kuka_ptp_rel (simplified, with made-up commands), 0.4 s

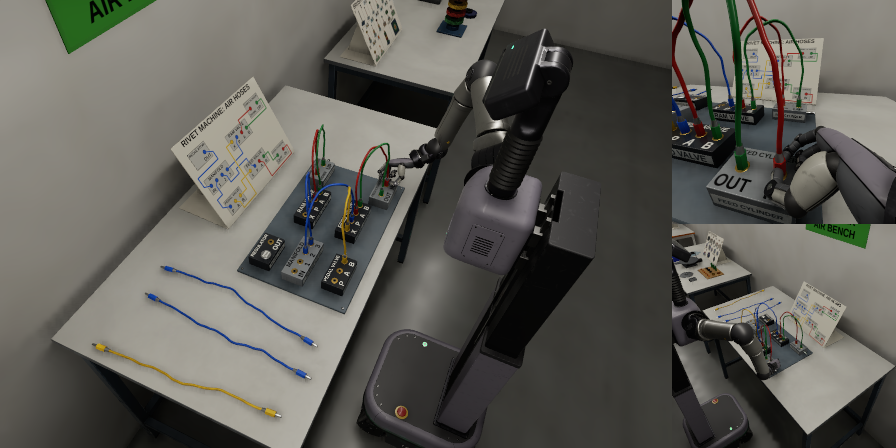R joints 138 59 -30 111 79 -48 -114, 371 -290 50, 13 74 -66, 99 -15 3, 4, tips 16 27 90, 16 49 93, 6 37 53, -8 36 47. Torso joints 825. Base. Camera 113 802 1118, 24 -61 -76, -91 -41 4

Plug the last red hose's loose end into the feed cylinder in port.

PTP_REL {A1 1.37, A2 -1.05, A3 -4.29, A4 -1.55, A5 -2.27, A6 -3.61, A7 2.55}
GRIP(17.0)
SET_thumb({thumb_x -0.4, thumb_y -8.7, thumb_z 0.2})
SET_index({index_x -2.0, index_y 9.8, index_z -0.8})
SET_middle({middle_x 0.0, middle_y -0.1, middle_z 5.0})
SET_ring({ring_x 0.0, ring_y -1.0, ring_z 4.1})
